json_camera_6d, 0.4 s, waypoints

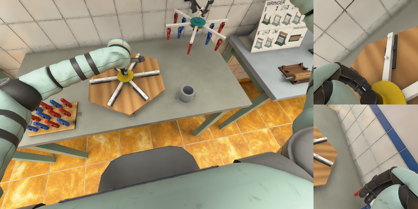R 153 -337 452, -2 48 88, -71 -62 32, 26, tips 13 20 105, 18 59 105, 3 59 105. L -158 -162 612, 0 48 88, 45 79 -43, 36, tips 13 -15 104, 17 -64 106, 3 -64 105. Base. Camera 587, 2 -48 -88
{"right": {"position": [0.153, -0.337, 0.452], "rotation": [-0.700, 0.620, -0.353, -0.714, -0.622, 0.322], "gripper": 0.026, "thumb": [0.013, 0.020, 0.105], "index": [0.018, 0.059, 0.105], "middle": [0.003, 0.059, 0.105]}, "left": {"position": [-0.158, -0.162, 0.612], "rotation": [0.894, -0.393, 0.216, 0.448, 0.785, -0.427], "gripper": 0.036, "thumb": [0.013, -0.015, 0.104], "index": [0.017, -0.064, 0.106], "middle": [0.003, -0.064, 0.105]}, "base": [0.000, 0.000, 0.000]}

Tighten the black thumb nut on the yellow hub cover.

{"right": {"position": [0.154, -0.337, 0.452], "rotation": [-0.700, 0.621, -0.353, -0.714, -0.622, 0.323], "gripper": 0.026, "thumb": [0.013, 0.020, 0.105], "index": [0.018, 0.059, 0.105], "middle": [0.003, 0.059, 0.105]}, "left": {"position": [-0.158, -0.164, 0.612], "rotation": [0.489, -0.762, 0.425, 0.872, 0.436, -0.222], "gripper": 0.024, "thumb": [0.013, -0.021, 0.105], "index": [0.017, -0.057, 0.106], "middle": [0.003, -0.057, 0.105]}, "base": [0.000, 0.000, 0.000]}
